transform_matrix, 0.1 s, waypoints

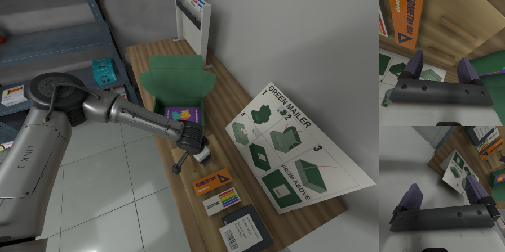R 290 -408 498, 0 0 -100, 0 100 0, 94. L 461 32 111, 13 -20 -97, 61 79 -8, 74. Base. Head 14 57. Camera 228 17 669, 53 13 -84, 24 -97 0
right matrix: -1.000 0.000 0.000 0.290 0.000 1.000 -0.001 -0.408 0.000 -0.001 -1.000 0.498; gripper: 0.094
left matrix: -0.779 0.613 0.132 0.461 0.585 0.787 -0.198 0.032 -0.225 -0.077 -0.971 0.111; gripper: 0.074
base: 0.000 0.000 0.000
head: 0.243 0.995

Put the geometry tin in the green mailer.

right matrix: -1.000 -0.001 0.000 0.290 -0.001 1.000 0.000 -0.409 0.000 0.000 -1.000 0.496
left matrix: -0.624 0.768 0.149 0.409 0.740 0.641 -0.203 -0.025 -0.251 -0.017 -0.968 0.107
head: 0.236 0.995
